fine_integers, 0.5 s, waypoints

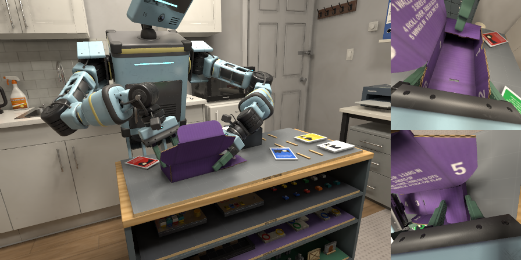R 535 -66 68, 13 26 -96, 8 -96 -25, 45. L 517 66 27, 4 -83 -56, -100 -4 -1, 105. Base. Camera 1167 -229 343, -89 35 -28, 38 92 -5
53499,-6575,6812,-28716,-950,-2043,4537,51652,6645,2692,16651,-16143,8973,10547,0,0,0

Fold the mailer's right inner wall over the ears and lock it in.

53327,-6769,5113,-32865,-542,-2465,2106,51581,6535,2479,16515,-16150,8929,10278,1,5,1
